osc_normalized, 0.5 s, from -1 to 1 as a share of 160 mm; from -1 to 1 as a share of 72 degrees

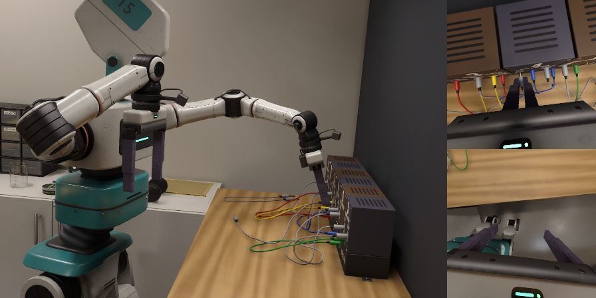R 279 -221 244, 0 0 -100, 0 -100 0, 128. L 624 355 107, 32 8 -94, 24 -97 0, 12. Base. Camera 849 -1320 552, -32 93 -18, 94 34 6

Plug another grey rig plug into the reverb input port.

[0.000, 0.000, 0.000, 0.000, 0.000, 0.000, -1.00, 0.146, 0.038, -0.001, 0.000, 0.000, 0.000, 1.00, -0.002, -0.001, 0.001]
